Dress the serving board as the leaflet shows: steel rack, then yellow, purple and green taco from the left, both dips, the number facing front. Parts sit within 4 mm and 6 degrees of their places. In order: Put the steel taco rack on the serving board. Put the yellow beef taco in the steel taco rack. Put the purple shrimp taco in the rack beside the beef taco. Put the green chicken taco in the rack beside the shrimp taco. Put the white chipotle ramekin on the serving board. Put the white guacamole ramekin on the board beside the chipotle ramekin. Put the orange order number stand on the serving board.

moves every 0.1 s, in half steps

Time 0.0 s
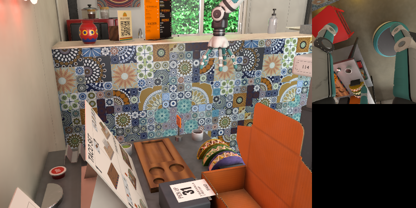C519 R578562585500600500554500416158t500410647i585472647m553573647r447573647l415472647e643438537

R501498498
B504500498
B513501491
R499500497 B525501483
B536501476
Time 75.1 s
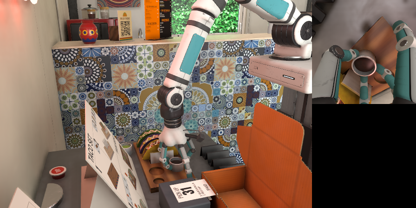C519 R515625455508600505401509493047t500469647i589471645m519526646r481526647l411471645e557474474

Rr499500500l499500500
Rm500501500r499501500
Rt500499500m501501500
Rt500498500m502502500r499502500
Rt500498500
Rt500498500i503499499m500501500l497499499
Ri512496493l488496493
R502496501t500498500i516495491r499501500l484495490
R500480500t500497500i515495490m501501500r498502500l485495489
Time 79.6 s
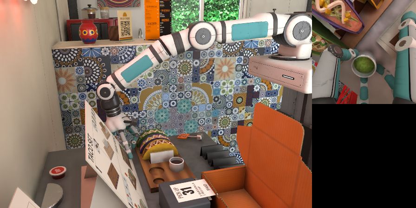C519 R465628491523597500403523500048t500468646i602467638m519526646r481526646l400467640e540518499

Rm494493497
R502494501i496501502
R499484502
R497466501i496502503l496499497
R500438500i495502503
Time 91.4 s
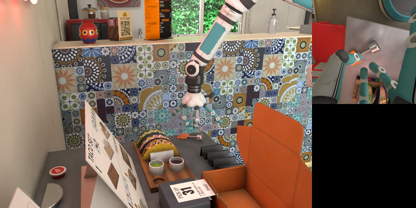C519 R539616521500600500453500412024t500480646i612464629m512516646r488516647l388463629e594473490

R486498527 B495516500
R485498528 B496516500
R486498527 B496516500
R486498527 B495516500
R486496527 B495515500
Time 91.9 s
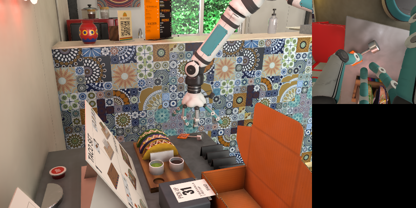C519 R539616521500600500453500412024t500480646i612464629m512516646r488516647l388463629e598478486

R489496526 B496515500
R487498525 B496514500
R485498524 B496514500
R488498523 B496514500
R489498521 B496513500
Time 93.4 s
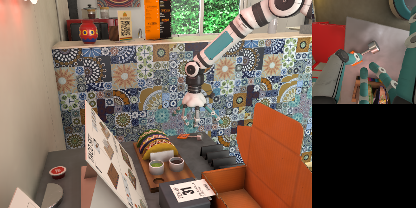C519 R539616521500600500453500412024t500480646i612464629m512516646r488516647l388463629e606492475

R495498511 B498508500
R495498511 B498507500
R496498510 B498506500
R496496510 B498506500
R497498508 B499505500
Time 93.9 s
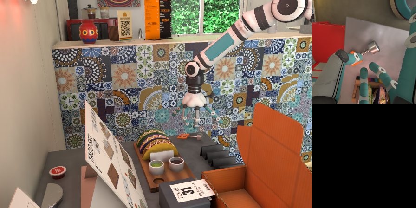C519 R539616521500600500453500412024t500480646i612464629m512516646r488516647l388463629e608495473

R499496506 B499505500
R497498505 B499504500
R500498504 B499503500
R500496504 B499502500
B499502500
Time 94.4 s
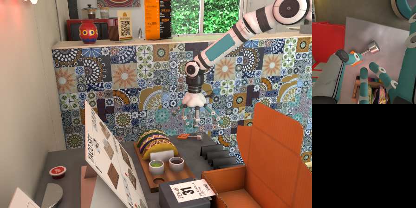C519 R539616521500600500453500412024t500480646i612464629m512516646r488516647l388463629e609497472

R500498500
hold
hold
hold
R502520497
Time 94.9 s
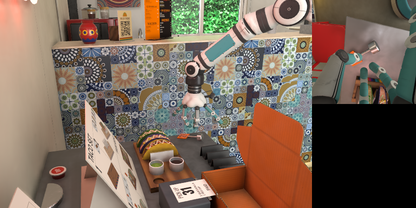C519 R539616521500600500453500412024t500480646i612464629m512516646r488516647l388463629e609497472

R500542496
R500554496
R501550498
R504540498
R503528499
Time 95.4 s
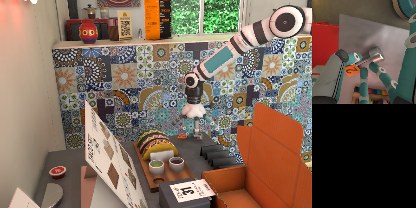C519 R539629521500600500453500412024t500480646i612464629m512516646r488516647l388463629e608508472

R503514499
hold
hold
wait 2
R502498497
R502496497
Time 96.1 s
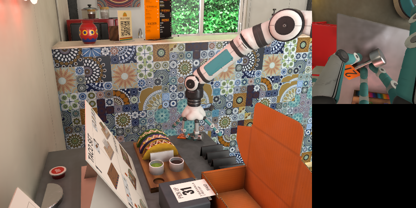C519 R539631521500600500453500412024t500480646i612464629m512516646r488516647l388463629e608510473

hold
hold
hold
Rt500503500m498498500r502497500
Rt500504500m497496500r503496500
Rt500504500m497496500r503496500
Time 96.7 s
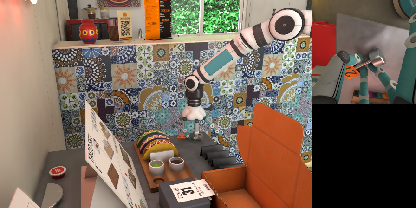C519 R539631521500600500453500412017t500483646i612464629m510513647r490513647l388463629e608509473

Rt500504501m497496500r504495500
Rt500504501m497496500r504495500
Rt500505500m497496500r504495500
Rt500506499m496495499r504494499
Rt500501499m496495499r501498499
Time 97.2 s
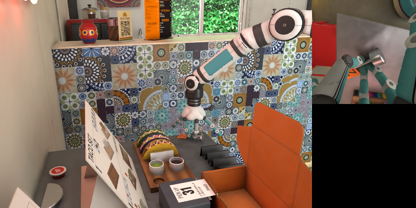C519 R539631521500600500453500412007t500488648i612464629m507509648r493509648l388463629e608509473

Rt500504498i500500501m497497498r503496497
Rt500508496i497501503m496495496r505494495l504501504
Rt500511494i494502505m495494495r507492494l506502505
Ri494502505m495494495l506502505
Ri494502505r506492495l506502505
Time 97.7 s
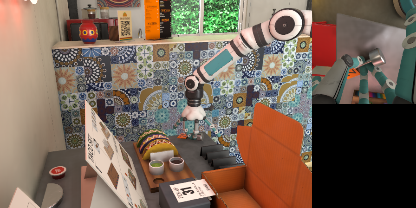C519 R539631521500600500453500412005t500489647i607465634m507509647r494508647l394465635e608509473

Ri494502505l506502505
Rt500509495i494502504l506502505
Ri494502504l506502504
Ri494502504l503501502
R501490498i493502504l502501501
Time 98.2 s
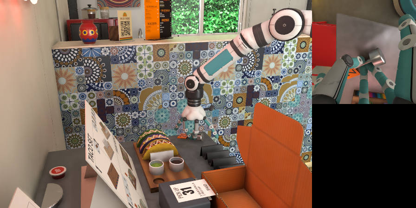C519 R539631521500600500453500412005t500489647i598468641m507509647r494508648l401468640e608509473

R501476498i493502504r505492495l503501502
R503470499500510500500i494502503
R504476498500524500500i495502503l503501502
R507486497500534500500
R504488498500538500500
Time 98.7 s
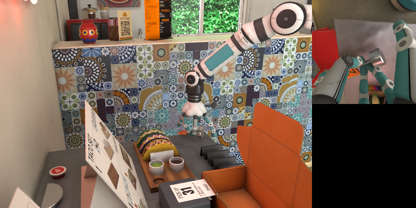C519 R539626520500600500437500422005t500489647i590471645m507509647r494508648l404469643e608505472

R506490499500540500500
R508492498500538500500
R508492498500538500500
R508490498500538500500
R509492496500538500500
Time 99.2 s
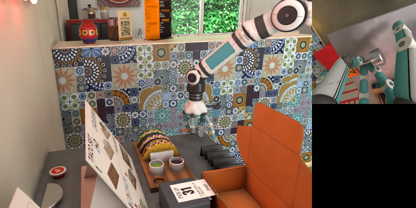C519 R541624520500600500414500449005t500489647i589471645m507509647r494508648l405469643e608502472

R509494496500538500500
R509494496500538500500
R509492496500538500500
R509494496500538500500
R508494498500538500500
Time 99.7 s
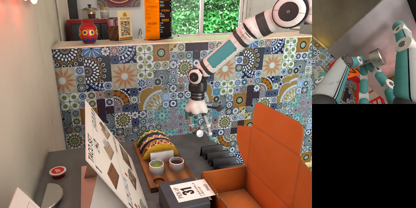C519 R543624520500600500401500483005t500489647i589471645m507509647r494508648l405469643e609499472

R509496496500538500500
R509494496500538500500
R509494496500538500500m496494496r505491495
R511494497500538500500
R511496497500538500500
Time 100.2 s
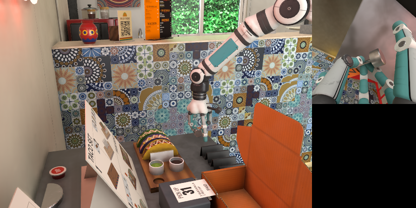C519 R545623519500600500401500516005t500489647i589471645m507509647r494508648l405469643e610497472

R509496496500538500500
R509496496500538500500
R509496496500538500500
R511496497500538500500
R509496496500538500500
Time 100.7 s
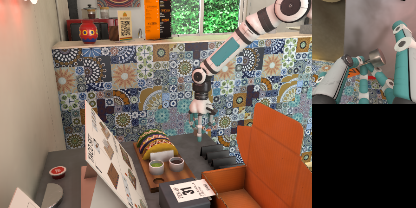C519 R547623519500600500415500553005t500489647i589471645m507509647r494508648l405469643e610495472

R509496496500538500500
R509496496500538500500
R511494497500538500500
R511494497500538500500
R511496497500538500500
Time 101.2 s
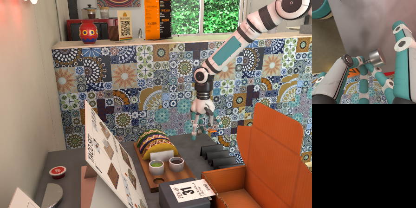C519 R549623518501600500439501579005t500489647i589471645m507509647r494508648l405469643e611493472

R509498496502538501500
R509496496502538501500r504491494
R509496496500538500500
R511500497500534500500
R511510497500528500500
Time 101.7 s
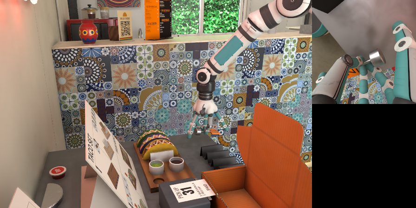C519 R551623518500600500469500595005t500489647i589471645m506509647r493508647l405469643e611491472

R508512498500518500500
R504506498500508500500
hold
hold
hold
R503508499
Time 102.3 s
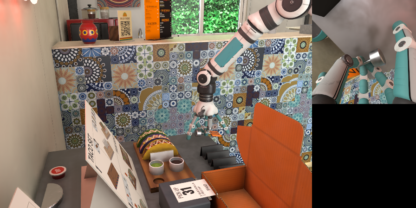C519 R552625518500600500474500597005t500489647i589471645m506509647r493508647l405469643e611492473

R503520499
R503526499
R503524499
R504514498
hold
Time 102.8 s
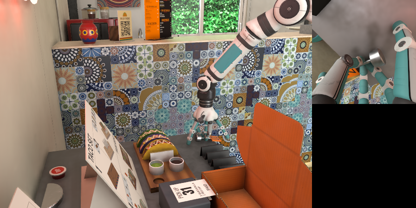C519 R552631518501600500474500597005t500489647i589471645m506509647r493508647l405469643e610497474

R501496498
hold
Rt500507496m498496497r504493496
Rt500502499m499499499r501498499
Rt500499500m500501500r500501500
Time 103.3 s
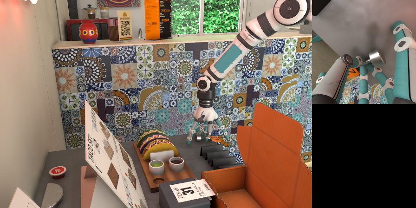C519 R552631518500600500474500597007t500488647i589471645m507509647r493508648l405469643e610497473

hold
Rm500501500r499500500
Rt500499500m501501500r499501500
Rt500497499m502502499r498502499
Rt500494499i508497496m504505499r496506499l494498496
Rt500494500i513496492m504506500r496507500l490497493
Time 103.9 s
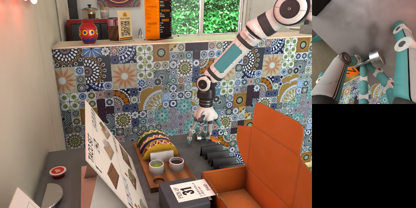C519 R552631518500600500474500597014t500484647i591471645m509512646r491511647l404469642e610497473

Rt500496500i513496492r497505500l487496490
Ri512496492l491497493
Ri511496491l492497493
Ri508497493
Ri505498495
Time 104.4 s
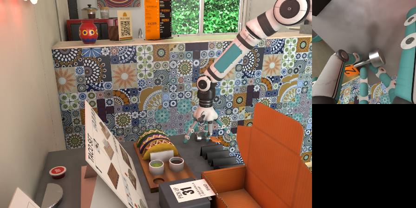C519 R552631518500600500474500597024t500480647i610464632m512517647r488516647l389464631e610497473

Rl498500498
Rl499500499
Ri501500499
R503492499
R503464499
R502432501502498501500t500498500m501501500r499502500
